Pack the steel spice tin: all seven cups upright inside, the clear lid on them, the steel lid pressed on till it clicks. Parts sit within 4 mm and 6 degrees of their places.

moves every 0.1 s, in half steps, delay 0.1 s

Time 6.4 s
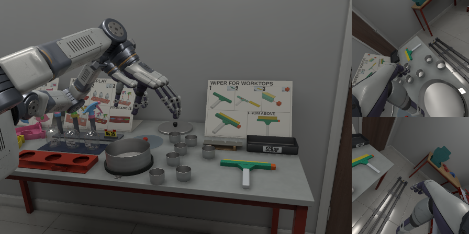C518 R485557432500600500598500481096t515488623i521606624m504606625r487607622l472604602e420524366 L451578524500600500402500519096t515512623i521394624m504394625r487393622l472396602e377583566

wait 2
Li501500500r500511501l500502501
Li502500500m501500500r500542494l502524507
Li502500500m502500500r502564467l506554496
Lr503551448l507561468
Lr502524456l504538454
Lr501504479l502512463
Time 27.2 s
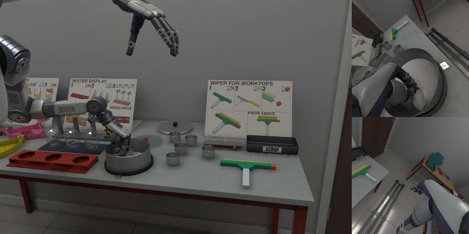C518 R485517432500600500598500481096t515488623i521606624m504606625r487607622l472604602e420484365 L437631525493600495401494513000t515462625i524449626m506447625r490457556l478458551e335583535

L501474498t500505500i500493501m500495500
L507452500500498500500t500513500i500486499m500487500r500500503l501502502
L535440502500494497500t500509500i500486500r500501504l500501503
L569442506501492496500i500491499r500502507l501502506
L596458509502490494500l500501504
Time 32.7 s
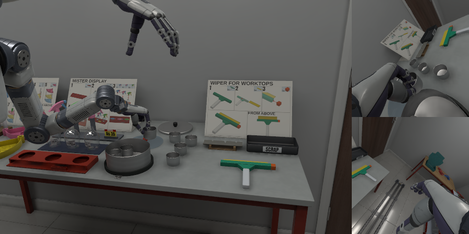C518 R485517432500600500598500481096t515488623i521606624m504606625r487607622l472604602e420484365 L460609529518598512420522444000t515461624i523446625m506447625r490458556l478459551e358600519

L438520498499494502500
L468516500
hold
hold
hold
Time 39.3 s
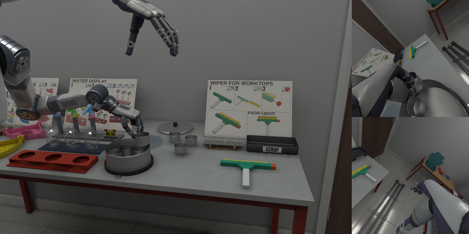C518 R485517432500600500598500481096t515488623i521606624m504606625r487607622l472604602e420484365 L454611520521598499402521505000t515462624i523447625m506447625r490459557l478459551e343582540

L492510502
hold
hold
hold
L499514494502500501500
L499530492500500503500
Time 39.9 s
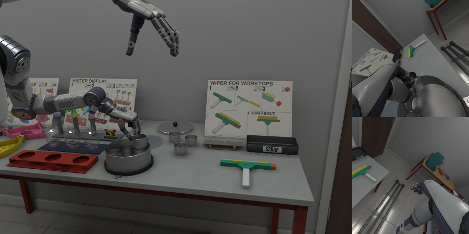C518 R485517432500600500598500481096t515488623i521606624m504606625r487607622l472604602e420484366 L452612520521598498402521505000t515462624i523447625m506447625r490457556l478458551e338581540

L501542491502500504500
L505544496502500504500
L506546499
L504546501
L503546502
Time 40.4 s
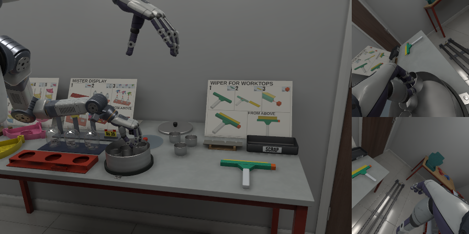C518 R485517432500600500598500481096t515488623i521606624m504606625r487607622l472604602e420484366 L453621519519598500402519506000t515462624i523447625m506447625r490457556l478458551e339584537

L505544503
L504536505
L503526502
L500514500
hold
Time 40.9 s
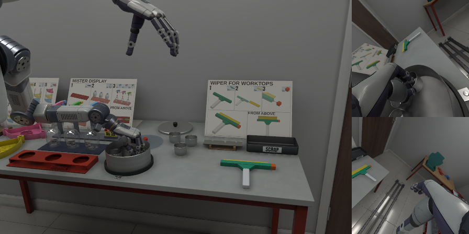C518 R485517432500600500598500481096t515488623i521606624m504606625r487607622l472604602e420484366 L454631520519598500402519506000t515462624i523447625m506447625r490457556l478458551e340586535

hold
hold
Lt501490497i499506498m500504498
L502498501t500497499i500502499m500501499
L500496500t500501500i500499500m500499500
L500492500t500503500i500497500m500497500
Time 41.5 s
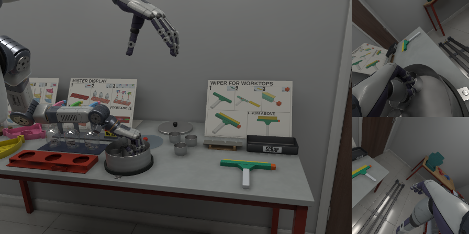C518 R485517432500600500598500481096t515488623i521606624m504606625r487607622l472604602e420484366 L454632520519598500402519506001t515462624i524446626m507446625r490457556l478458551e340586534

L500476500t500505500i500495500m500495500
L507456505t500512500i500486500m500487500r500502504l500502504
L526436515500498500500t500510500i500489500m500489500r500501504l500501503
L547430528499494502500t500505500i500493500r500502507l501502506
L572442540500490500500l501501502
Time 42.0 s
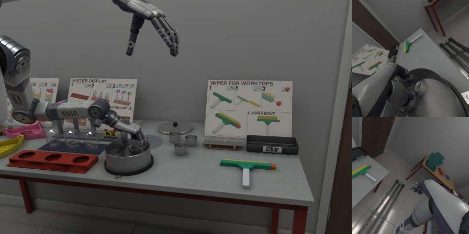C518 R485517432500600500598500481096t515488623i521606624m504606625r487607622l472604602e420484366 L455624521519598500402519505023t515473624i524434626m507435625r490459559l478459553e341584537

L585462549500488500500r500500504l500500502
L594482553500488500500r500500502l500500502
L595494556500488500500r500500502
L594508553498488499500
L590518553498488499500r500500502l500500502
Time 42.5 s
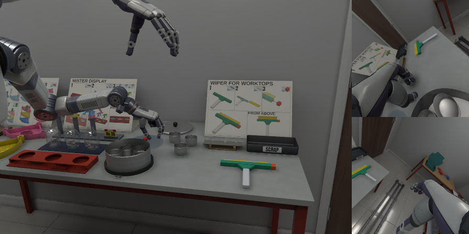C518 R485517432500600500598500481096t515488623i521606624m504606625r487607622l472604602e420484366 L477616533518598501402518496025t515473624i524433626m507433625r490459565l478460558e365584543

L580536546501488498500
L566552538501490498500
L543558522l501501501
L521550512
L506532502
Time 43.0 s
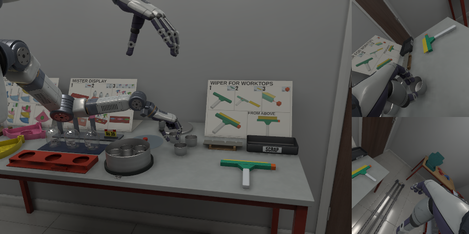C518 R485517432500600500598500481096t515488623i521606624m504606625r487607622l472604602e420484366 L493625542518598502402519488025t515473624i524433626m507433625r490459566l479461560e378586539

L500514500
hold
hold
L502514501500498500500t500495500i500506500m500505500
L502528504
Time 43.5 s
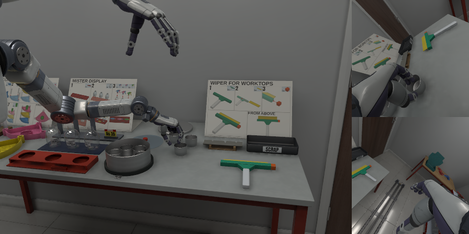C518 R485517432500600500598500481096t515488623i521606624m504606625r487607622l472604602e420484366 L494629542519598502403519488024t515472624i524434626m507434625r490459567l479461560e378586538

L502532501i500506500m500505500
L502522501t500496500i500506500m500505500
L500512500t500496500i500506500m500505500
Lt500496500i500506500m500505500
Lt500496500i500506500m500505500
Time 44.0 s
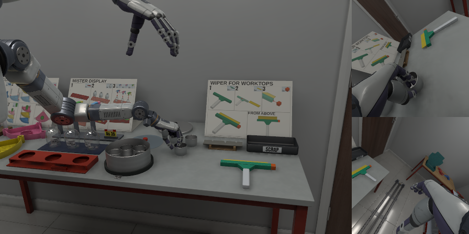C518 R485517432500600500598500481096t515488623i521606624m504606625r487607622l472604602e420484366 L494634543519598502403519487007t515465624i524444626m507442625r490459567l479461560e379587537

Lt500496500i500506500m500505500
Lt500496500m500506500
L500502500t500497499i499504498m499501499
Lt501491497i498505498m499502498r500500498l500499498
L500498500t502485495i498507497m499504497r500500497l501500497
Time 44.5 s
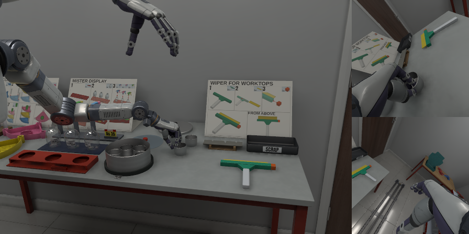C518 R485517432500600500598500481096t515488623i521606624m504606625r487607622l472604602e420484366 L494634543519598502403519488002t515464625i524448626m506446625r490459566l479461560e379587537

L498472499500502500500t502485495i498507497m500506497l501500497
L495442497500506500500i498509497m500507497r500500497l501500497
L478412487500512500500r500500497
L457404475500518500500r500500497l500500498
L430416456501524498500t502486495r500500497l500500498
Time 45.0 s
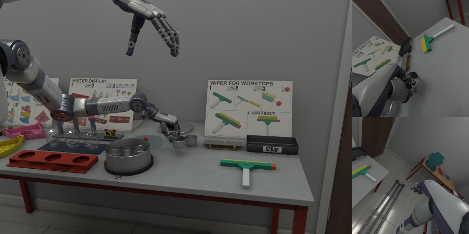C518 R485517432500600500598500481096t515488623i521606624m504606625r487607622l472604602e420484366 L490620541519598501402519494000t515463624i524448626m507446625r490460561l479461555e375583543

L411438446500528497500
L398464436498530499500r500500497l500499498
L394480436498532499500
L390492433498532499500
L390500433498532499500m499506497r499499498l500499499e403478499
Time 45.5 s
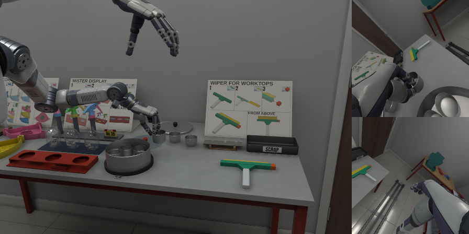C518 R485517432500600500598500481096t515488623i521606624m504606625r487607622l472604602e420484365 L469611528520598497403521515000t515463624i524448626m507446625r491460558l479460553e358577548

L392504435498528499500e406480491
L400504438500524500500e413480486
L418506450500518500500r500499499l500499499e428482484
L440508463499512502500
L468508480
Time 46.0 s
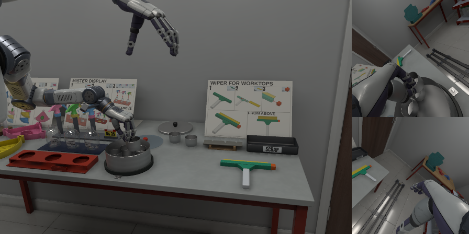C518 R485517432500600500598500481096t515488623i521606624m504606625r487607622l472604602e420484366 L446611514520598493408521534000t515463624i524448626m507446625r490458556l478459551e337573546

hold
L498502499
hold
hold
L496514499
L493530500
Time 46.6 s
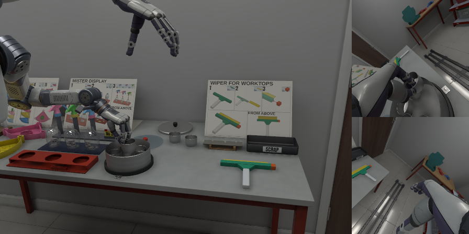C518 R485517432500600500598500481096t515488623i521606624m504606625r487607622l472604602e420484365 L443612512519598492409521535000t515463624i524448626m507446625r490458556l478458551e333572545

L494544498498500499500
L498546499
L501546498
L504546498501500498500
L505546496
